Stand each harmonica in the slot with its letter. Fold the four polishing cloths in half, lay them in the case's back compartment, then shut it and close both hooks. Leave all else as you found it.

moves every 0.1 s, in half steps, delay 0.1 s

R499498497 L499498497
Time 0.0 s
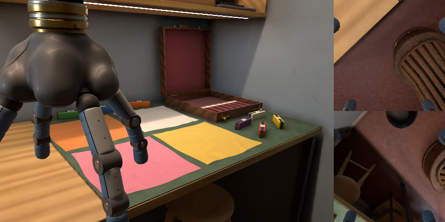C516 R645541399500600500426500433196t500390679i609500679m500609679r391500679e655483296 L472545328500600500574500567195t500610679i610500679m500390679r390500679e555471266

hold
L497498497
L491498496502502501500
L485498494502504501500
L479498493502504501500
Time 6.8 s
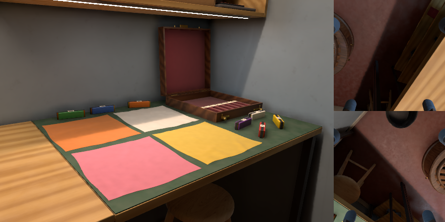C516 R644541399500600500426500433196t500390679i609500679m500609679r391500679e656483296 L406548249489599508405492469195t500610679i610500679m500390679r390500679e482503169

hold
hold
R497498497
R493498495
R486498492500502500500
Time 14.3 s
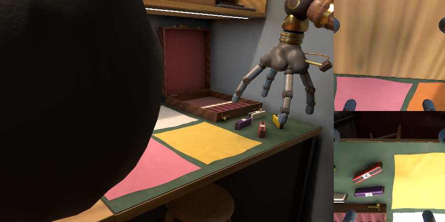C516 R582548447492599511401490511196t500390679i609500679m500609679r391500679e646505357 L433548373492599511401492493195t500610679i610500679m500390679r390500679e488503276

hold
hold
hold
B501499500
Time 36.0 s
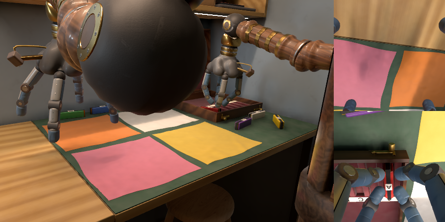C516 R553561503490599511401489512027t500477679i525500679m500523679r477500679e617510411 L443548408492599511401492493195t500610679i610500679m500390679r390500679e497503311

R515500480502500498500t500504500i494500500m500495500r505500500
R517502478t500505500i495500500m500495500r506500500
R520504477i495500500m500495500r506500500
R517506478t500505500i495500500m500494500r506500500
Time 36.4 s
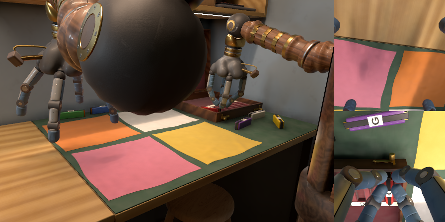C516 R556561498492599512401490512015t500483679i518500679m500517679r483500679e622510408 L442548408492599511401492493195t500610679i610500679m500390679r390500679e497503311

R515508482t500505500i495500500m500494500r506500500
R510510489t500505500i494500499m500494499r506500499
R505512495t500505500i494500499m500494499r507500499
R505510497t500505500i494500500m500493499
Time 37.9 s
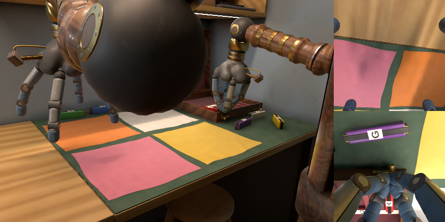C516 R558564496491599511401490512002t500490680i512500681m501511681r489500681e626510405 L443548408492599511401492493195t500610679i610500679m500390679r390500679e497503311

R497498506
R497498506t500506496r508501495
R497500506
R497500506t500505496m501492495
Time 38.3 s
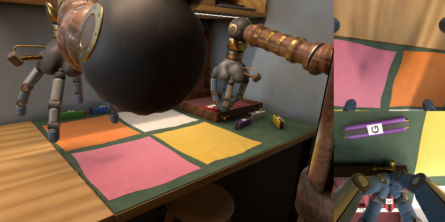C516 R557564497491599511401490512002t500489680i512500681m501511681r489500681e624510406 L443548408492599511401492493195t500610679i610500679m500390679r390500679e497503311

R497498506
R497498504i493499496
R500500502
Ri493499496m502492496
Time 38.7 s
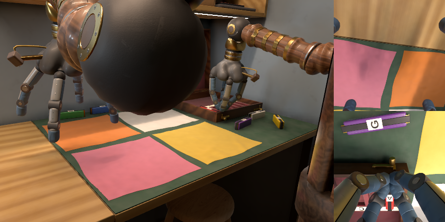C516 R556564498491599511401490512003t500489679i512500680m501511680r489500680e623510407 L442548408492599511401492493195t500610679i610500679m500390679r390500679e497503311

Rr507500496
hold
Ri493498496
Rt500505497m501493496
R502498498r507501496
R502496498
R505494495t500503498i496499497m501496497r504501497
R507490493t500500498i499499498m502500498r500501498
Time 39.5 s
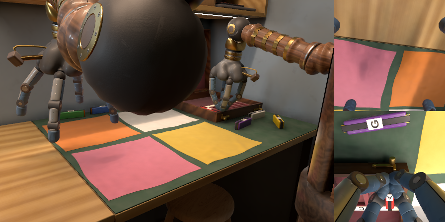C516 R556564498491599511401490512003t500489679i512499680m501511680r489500680e623510407 L442548408492599511401492493195t500610679i610500679m500390679r390500679e497503311

R509486491500502500500t500495499i505499499m502506499r494501499
R514486490500504500500t500496499i503499499m501504499r495501499
R517488493500510500500t500495500i505499500m501506500r494500500
R519490497500516502500t500496500i504500500m500505500
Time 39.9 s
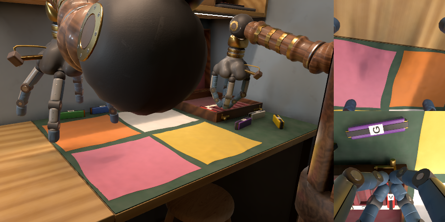C516 R558561497492599512402490514011t500484678i515498679m502515679r485501679e624510406 L443548408492599511401492493195t500610679i610500679m500390679r390500679e497503311

R522496503500520502500m499503500
R525498506500524502500t500498500i502501500m499503500r498500500
R527498508498526502500m499501500
R525500508500528502500t500499500i502501500m499502500r498500500
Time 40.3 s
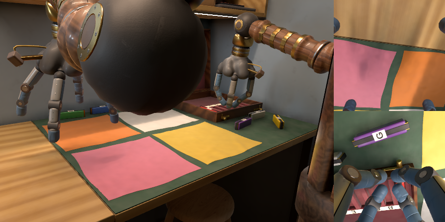C516 R563560497493599513405489531019t500481678i519498679m502519679r481501679e627510405 L443548408492599511401492493195t500610679i610500679m500390679r390500679e497503311

R523500508500528502500
R525500508500528502500t500498500i502501500m499502500r498499500
R525500508500528502500t500499501i501501500m499501500r499499500
R525500508500526502500t500498501i502501500m499502500r498499500
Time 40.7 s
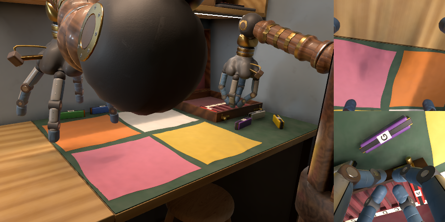C516 R568560500494599514415488551022t500479678i521499679m501521678r479500679e628510404 L443548408492599511401492493195t500610679i610500679m500390679r390500679e497503311

R525498508500526502500
R525500508500528502500t500498500i502500500m500502500r498500500
R525500508500528502500i502500500
R525500508500528502500t500498500i502500500m500502500r498500500
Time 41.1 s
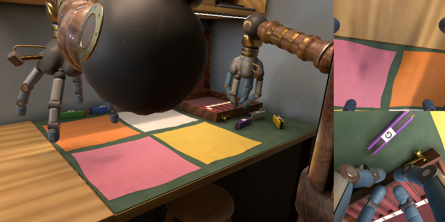C516 R573560502495599514427487568026t500477679i522500679m500522678r478500679e629510403 L443548408492599511401492493195t500610679i610500679m500390679r390500679e497503311

R527500508500528502500i502500500r498500500
R527500508502528502500t500498500i502500500m500502500r498500500
R525500508502528502500t500498500i502500500m500502500r498500500
R525500508500528502500t500498500i502500500m500502500r498500500
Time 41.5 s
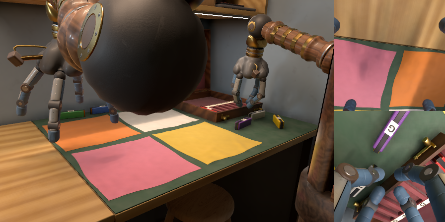C516 R579561504497599516444485582030t500475679i525500679m500524678r475500679e629510403 L443548408492599511401492493195t500610679i610500679m500390679r390500679e497503311

R525500510500528502500t500498500i502500500m500503500r497500500
R525498510500528502500t500498500i502500500
R525498508499528504500t500498500i503500500m500503500r497500500
R525500508499528504500t500498500
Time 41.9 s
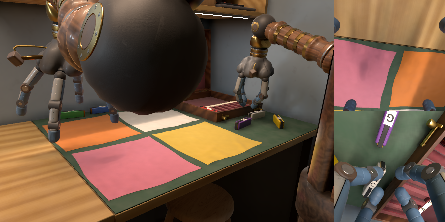C516 R584561506498599516464485592035t500473679i527500679m500527678r473500679e629510403 L443548408492599511401492493195t500610679i610500679m500390679r390500679e497503311

R525500508500528502500t500498500i503500500m500502500r498500500
R525500508500528502500t500498500m500502500r498500500
R525500508500526502500t500498500i502500500m500503500r498500500
R523500508500526502500t500498500i502500500r498500500
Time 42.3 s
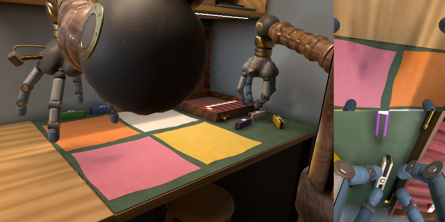C516 R590561508500599515485485598040t500470679i530500678m500530678r470500679e629510403 L443548408492599511401492493195t500610679i610500679m500390679r390500679e497503311

R523500508500526502500t500498500i503500500m500503500r497500500
R523500508500526502500t500498500
R519498505500522500500t500498500
R516498504500516500500
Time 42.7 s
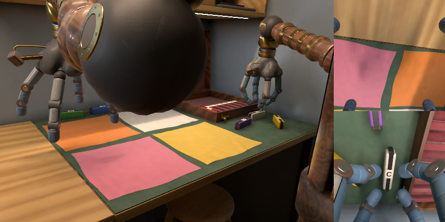C516 R595561510501599515505485599045t500468679i533500678m500533678r468500679e628510403 L443548408492599511401492493195t500610679i610500679m500390679r390500679e497503311

R510498503502510500500
R506500501
R502500498500502500500
R502498498
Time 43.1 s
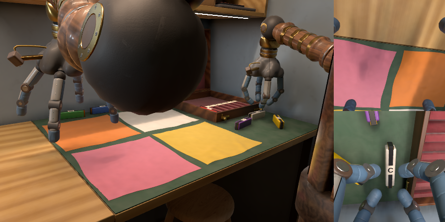C516 R596561511502599515511485598047t500467679i533500679m500533678r467500679e628510403 L443548408492599511401492493195t500610679i610500679m500390679r390500679e497503311

hold
hold
hold
R500502500
R500504500
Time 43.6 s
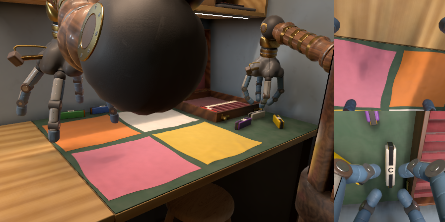C516 R596561511502599515512485598047t500467679i533500679m500533678r467500679e628510403 L443548408492599511401492493195t500610679i610500679m500390679r390500679e497503311

R500506500
R500508500502500502500
R500510500
R500510500
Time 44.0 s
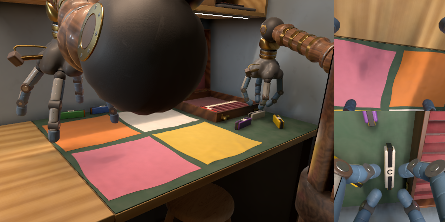C516 R596563511502599515512485598047t500467679i533500679m500533678r467500679e628510403 L443548408492599511401492493195t500610679i610500679m500390679r390500679e497503311

R500510502500498500500
R500510502
R500508500502500500500
R500508500
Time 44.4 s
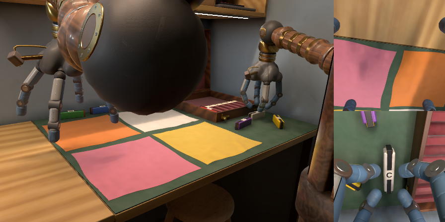C516 R595565512501599515511485598047t500467679i533500679m500533678r467500679e628510403 L443548408492599511401492493195t500610679i610500679m500390679r390500679e497503311

R500510500
R500510500
R502510500
R502510500
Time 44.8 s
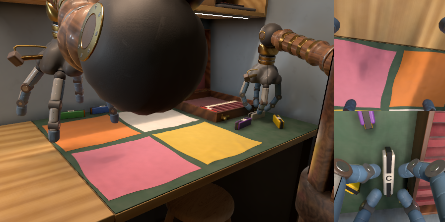C516 R595568512501599516511484598047t500467679i533500679m500533678r467500679e628510403 L443548408492599511401492493195t500610679i610500679m500390679r390500679e497503311

R502510498
R500510498
R500510498
R502510498
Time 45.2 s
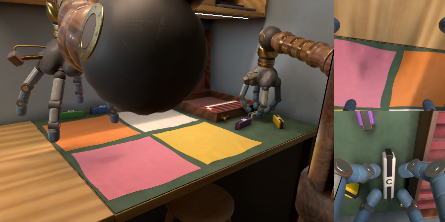C516 R595570512501599516511484598047t500467679i533500679m500533678r467500679e629510403 L443548408492599511401492493195t500610679i610500679m500390679r390500679e497503311

R502510498
R502510500
R502510500
R502506498
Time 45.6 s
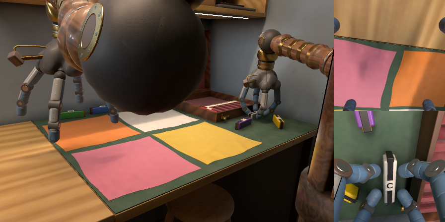C516 R595573512501599516511484598047t500467679i533500678m500533678r467500679e629510403 L443548408492599511401492493195t500610679i610500679m500390679r390500679e497503311

R502504498
hold
Ri501501501
hold
Ri502501501
Rt500502500i499501500m500499500r501500500
Rt500508500i493500500m500494500r507500500
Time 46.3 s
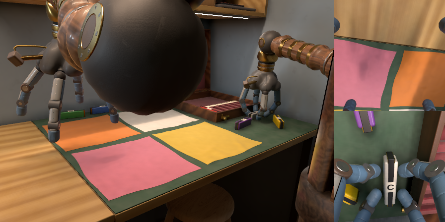C516 R595573512501599516511484598047t500467679i533500679m500533678r467500679e629510402 L443548408492599511401492493195t500610679i610500679m500390679r390500679e497503311

Rt500508500i492500500m500492500r508500500
Rt500503499i494500498m500495499r505500498
Rt500507497i489500495m500490496r510500496
Rt500510495i485500492m500486493r514500493
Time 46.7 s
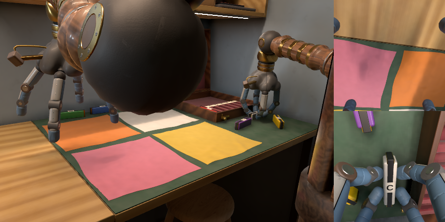C516 R595574512501599516511484598034t500473679i526500679m500527678r474500678e629510402 L443548408492599511401492493195t500610679i610500679m500390679r390500679e497503311

Ri487499494m500488494
Rm498490495r510502495
Ri489496495m497491496r509503496
hold
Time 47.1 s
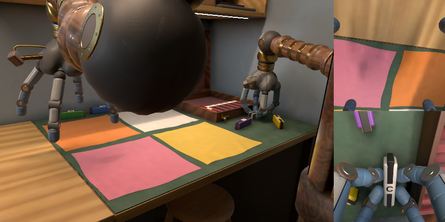C516 R595574512501599516511484598027t500476678i523502677m502523676r477498677e629510402 L443548408492599511401492493195t500610679i610500679m500390679r390500679e497503311

Ri490495495r509504496
hold
hold
R500496498
R500494498i490494495m496491496
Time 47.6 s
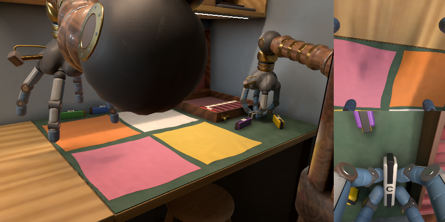C516 R595574512501599516511484598028t500476678i523502677m501523677r477498677e629510402 L443548408492599511401492493195t500610679i610500679m500390679r390500679e497503311

R502488498
R502480498
R503470496i490493496r509505496
R503466496
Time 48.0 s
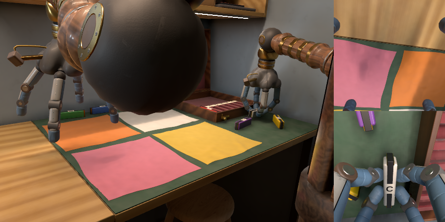C516 R595570512501599516511484598028t500476678i523501677m501523677r477498677e629510402 L443548408492599511401492493195t500610679i610500679m500390679r390500679e497503311

R503466496
R502466498500498500500t500508496i490492495m495491496r509506496
R500470498500494500500
R496474499500492500500
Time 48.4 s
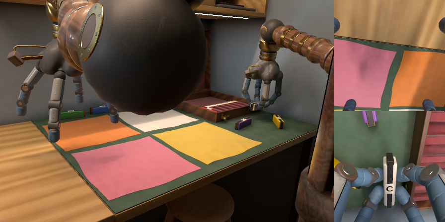C516 R595563511501599516510484598028t500476678i524501678m501523677r477498677e629510403 L443548408492599511401492493195t500610679i610500679m500390679r390500679e497503311

R492482499500486500500
R488490500500480500500
R486496502500476500500
R486498502500472498500
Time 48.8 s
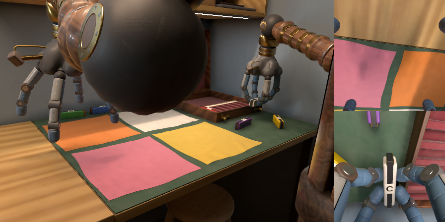C516 R593560511499599516497484599028t500476678i524501678m501523677r477498677e628510403 L443548408492599511401492493195t500610679i610500679m500390679r390500679e497503311

R484500502500472498500
R484500502500474500500i490491494m494491495r509506495
R484498502502472500500
R484498502502472500500
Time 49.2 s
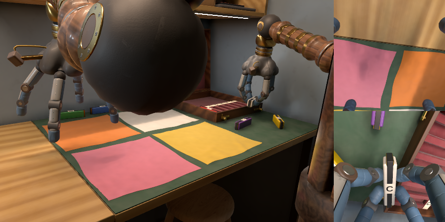C516 R589560512497599516476484596028t500476678i524501677m501523677r477498677e627510405 L443548408492599511401492493195t500610679i610500679m500390679r390500679e497503311

R484500502500472498500
R483500503500472498500
R483500503500472500500
R484500502500472500500
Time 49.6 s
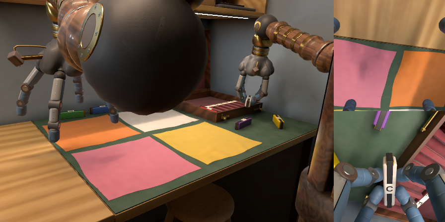C516 R585560513494599516456483588028t500476678i524501677m501523677r477498677e625510406 L443548408492599511401492493195t500610679i610500679m500390679r390500679e497503311

R486498502502474500500m493492496r509507496
R486498502502474498500
R484500502500472498500
R484500502500472500500
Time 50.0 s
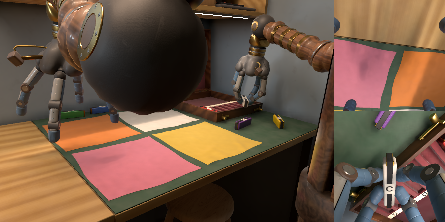C516 R581560514492599515438483576028t500476678i524501677m501523677r477499677e624510407 L443548408492599511401492493195t500610679i610500679m500390679r390500679e497503311

R484498502500472500500
R484498502500472498500
R483498503500472498500i490492496m492491496r509508495
R483500503502474500500
